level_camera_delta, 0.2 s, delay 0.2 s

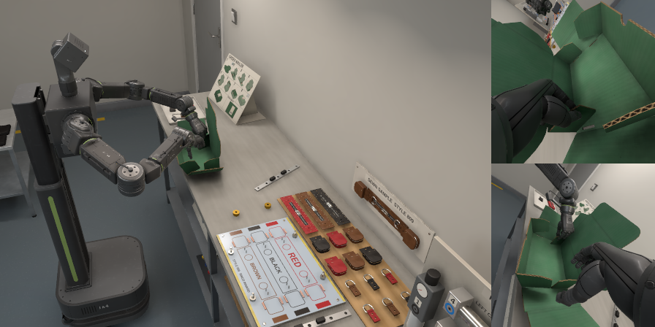R -222 979 1576, 6 97 22, 26 -23 94, 57, tips 13 4 105, 17 75 105, 3 73 105, -10 75 102, -23 75 92. L -219 1076 1828, 17 98 12, -59 0 81, 0, tips 13 -35 104, 14 -44 105, 5 -38 53, -9 -36 47, -18 -35 43. Base. Camera 1947, 0 55 83, 100 -1 0

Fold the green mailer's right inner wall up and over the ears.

R515516392513486497487t500506500i500493500m500492500r500492500l500493500 L501504500500500501500t505472484i507532479m500500500r500501500l500500500 B500500500
